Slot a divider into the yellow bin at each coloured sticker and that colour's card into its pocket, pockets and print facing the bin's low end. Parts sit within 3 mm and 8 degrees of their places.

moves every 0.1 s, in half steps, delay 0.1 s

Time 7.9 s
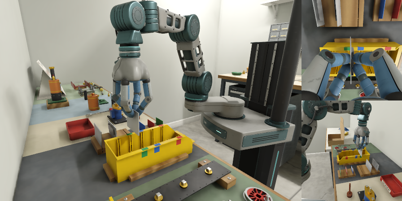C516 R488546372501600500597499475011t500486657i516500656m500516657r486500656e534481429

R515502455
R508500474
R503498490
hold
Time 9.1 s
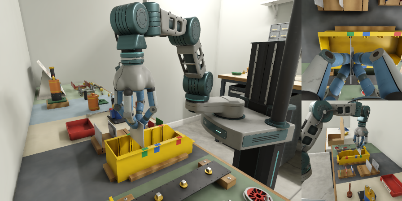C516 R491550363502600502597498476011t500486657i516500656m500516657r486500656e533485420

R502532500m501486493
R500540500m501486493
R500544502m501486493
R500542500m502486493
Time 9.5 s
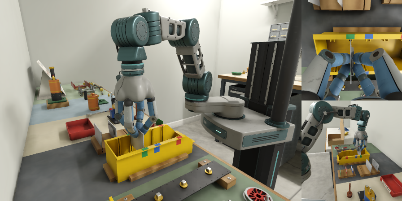C516 R491557363502600502597498476011t500486657i516500656m500516657r486500656e532486420

R500536500m502486493
R500530500m502486493
R500522500m502486493
R502516500m502486493
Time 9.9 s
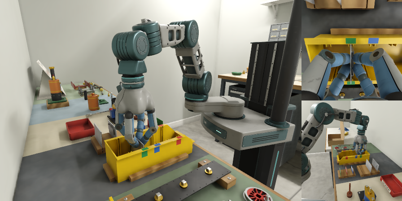C516 R491565363502600502597498476011t500486657i516500656m500516657r486500656e531488420

R500510500t500507497i489500495m501489495r509500495
Rt500502499i496500499m500496499r503500499
Rt500499500i501500500m500501500r499500500
Rt500497500i503500500m500503500r497500500
Rt500495500i505500500m500505500r495500500
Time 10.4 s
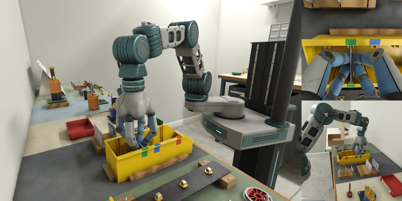C516 R491566363502600501597498476013t500485657i517500657m500517657r485500657e531488419

Rt500492500i508500500m500507500r493500500
Rt500492500i508500500m500507500r493500500
Rt500496500i502500500m500502500r496500500
hold
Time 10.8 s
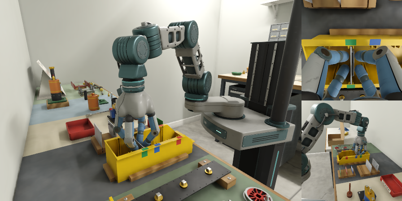C516 R491566363502600501597498476027t500478657i524500657m500523657r479500657e531488419

Rt500501500
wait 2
R500492500
R500480500
R500460500
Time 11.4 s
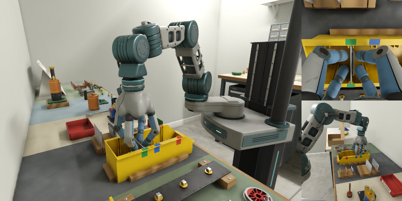C516 R491565363502600502597498476027t500477657i523500657m500523657r477500657e531488420

R498446502
R490452507
R477468517
R456484529
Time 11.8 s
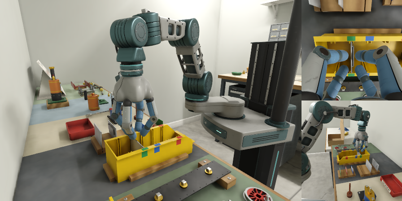C516 R489556364502600501597498476027t500477657i523500657m500523657r477500657e532486420

R437494544500500502500
R422500553498500502500
R416502559
R412502561
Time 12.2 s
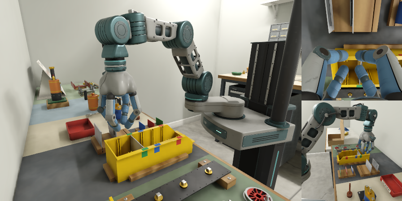C516 R475554374502600501597499476027t500477657i523500657m500523657r477500657e527488423

R416500557500500502500
R429500550
R445500539
R466500524498500502500
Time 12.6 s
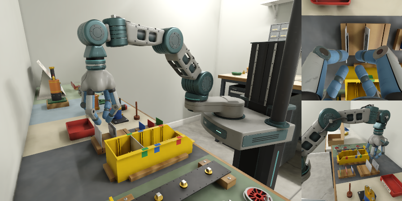C516 R459555385501600500597499476027t500477657i523500657m500523657r477500657e518493426

R481500509
R494502504
R498508500
hold
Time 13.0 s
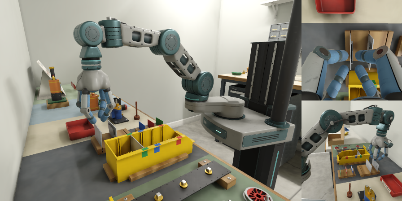C516 R455555387500600499597499476027t500477657i523500657m500523657r477500657e515494427

hold
hold
R500506500
R500512500
R500524500502502500500
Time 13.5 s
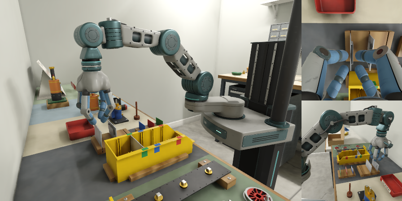C516 R455556387500600499597500476027t500477657i523500657m500523657r477500657e515494428

R500532500
R500536500
R500534500t500505500i496500500m500496500r503500500
R500524500
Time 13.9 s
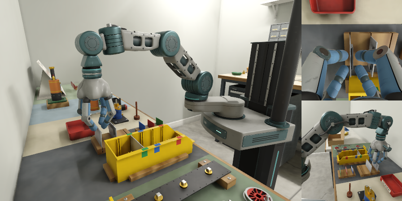C516 R455562387500600500597500475027t500477657i523500657m500523657r477500657e515496427

R500514500t500505500m500496500r503500500
R500506500t500505500i496500500m500496500r504500500
Rt500505500i496500500m500496500
Rt500505500m500496501r504500501
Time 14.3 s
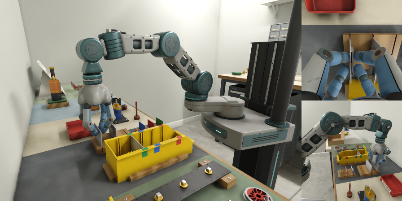C516 R455566387500600500597500475017t500483658i519500657m500519657r480500657e515496427

Rt500499500i501500500m500501500r504500501
Rr504500500
R500498500
R500490502t500507497i493500497m500492497r505500497
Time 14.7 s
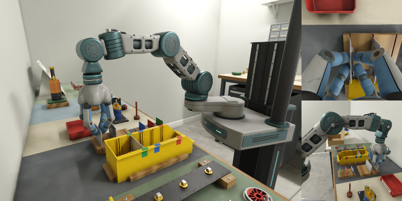C516 R455566387500600500597500475016t500483658i519500657m500518658r484500658e515496427

R500470502t500511496i487500495m500485494r511500494
R500446500i488500495
R502430498t500508497m500488495
R506424496
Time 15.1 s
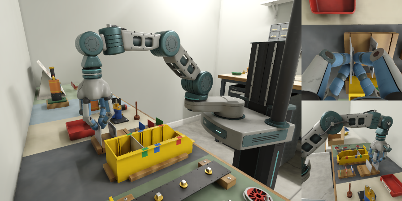C516 R455560387500600500597500475011t500486657i516500657m500516657r486500657e515495427

R518436493t500508496i488500494m500487494r511500494
R537460484t500509495i487500493m500486493r513500493
R560480474t500510495i486500493m500485492
R580492465
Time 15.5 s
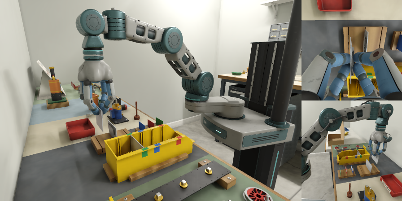C516 R459547386500600500597500475010t500486657i516500657m500516657r486500657e518492426

R593498462e562456506
R597500460t500510495i486500493m500484492r514500493
R597500456
R597500458
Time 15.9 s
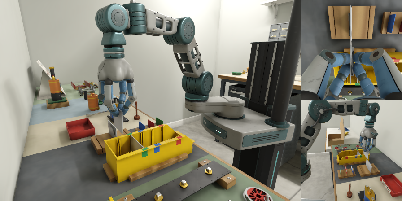C516 R478546378500600500597500475010t500487657i516500657m500516657r486500657e530483427

R587500463
R570498470
R547500481
R525500490
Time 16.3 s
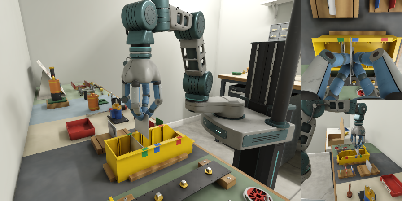C516 R496546370500600500597500475010t500487657i516500657m500515657r486500657e539479428

R510500495
hold
hold
hold
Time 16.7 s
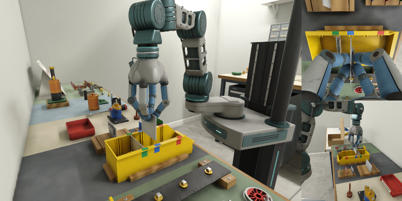C516 R499546368500600500597500475010t500487657i516500657m500515657r486500657e541479427

R498504500504498500500
R498508498510496499500
R500510496
R502514498
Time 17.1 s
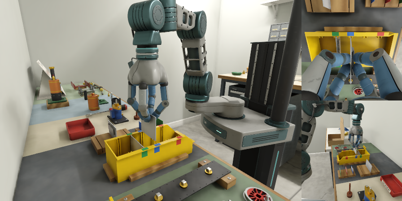C516 R499547369501600503597500477010t500487657i516500657m500515657r486500657e540479425

R502516500m499484492r513500493
R500518500m499484492
R500526498m499484492
R500532502m499484491
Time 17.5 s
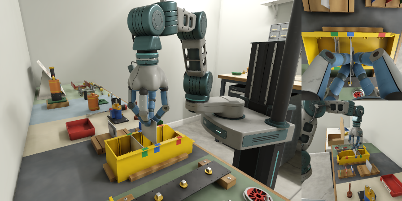C516 R499550368501600505597500477010t500487657i516500657m500515657r486500657e540480424

R500538502m499484491
R500542500m498484491
R500542500m498484492
R500538500m498484492
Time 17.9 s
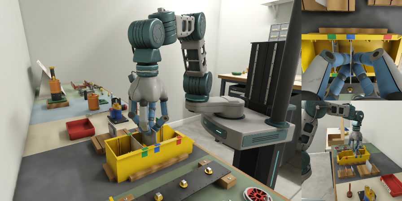C516 R499558368501600505597500477010t500487657i516500657m500515657r486500657e539481424

R500530500m498484491
R500522500m498484491
R500514500m498484491
R500510500t500508496i489500495m499488494r510500495
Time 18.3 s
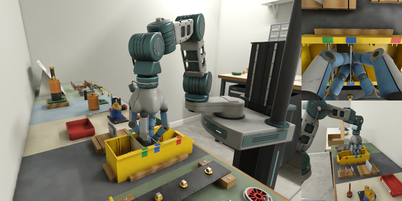C516 R499565368501600505597500477010t500487657i516500657m500515657r486500657e538482423

Rt500503499i496500498m500496498r503500498
Rt500499500i501500500m500501500r499500500
Rt500497500i503500500m500503500r497500500
Rt500495500i505500500m500505500r495500500
Rt500491500i508500500m500507500r492500500
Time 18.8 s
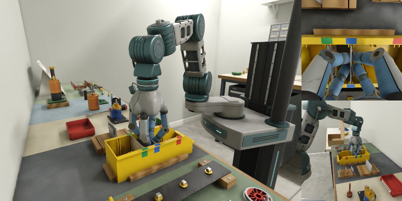C516 R499566368501600505597500477014t500485658i518500657m500517658r484500657e538482423

Rt500491500i508500500m500507500r492500500
Rt500496500i502500500m500503500r496500500
hold
Rm500499500
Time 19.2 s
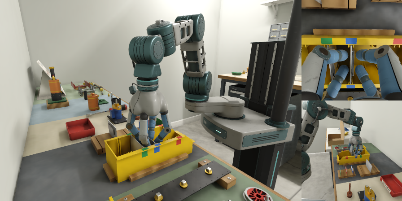C516 R499566368501600505597500477028t500477658i524500657m500524658r476500657e538482423

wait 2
R500492500
R500480500
R500460500
R496446502
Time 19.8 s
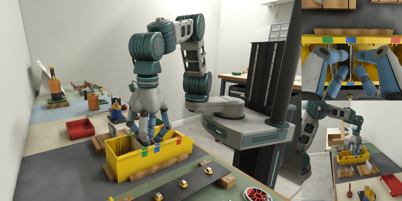C516 R499564368501600505597500477028t500477658i523500657m500523658r476500657e538482423

R489450509
R477468517
R458484531498500500500
R439496546
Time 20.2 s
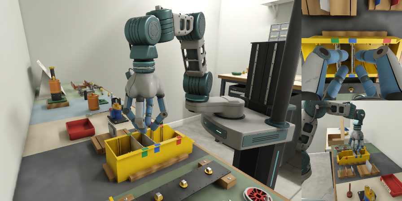C516 R496555371501600504597500477028t500477658i523500657m500523658r477500657e539480425

R424500557496500502500
R416500561496502502500
R416500563
R420500561498500500500
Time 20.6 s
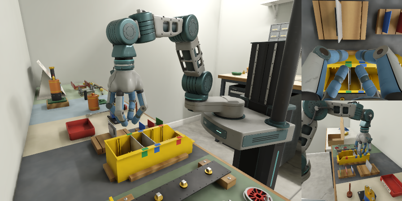C516 R480554383500600502597500476028t500477658i523500657m500523658r477500657e533482430

R433502552496500502500
R447502541
R468504524
R485508511
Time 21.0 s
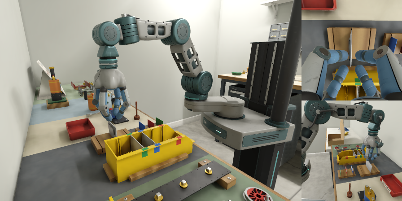C516 R466555393500600500597500476028t500477658i523500657m500523658r477500657e526484434

R494504504
hold
hold
hold
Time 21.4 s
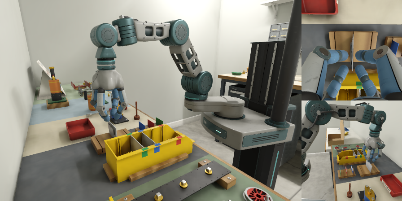C516 R465555394500600500597500476028t500477658i523500657m500523658r477500657e525485434

hold
R502506498
R502514498
R500524500500502500500
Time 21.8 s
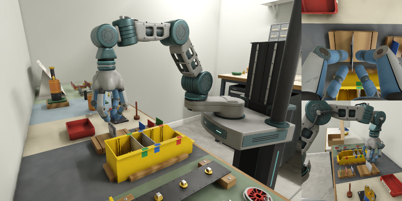C516 R465556393500600500597500476028t500477658i523500657m500523658r477500657e525485434

R500532500
R500536500
R500534500t500505500i496500500m500495500r504500500
R500526502
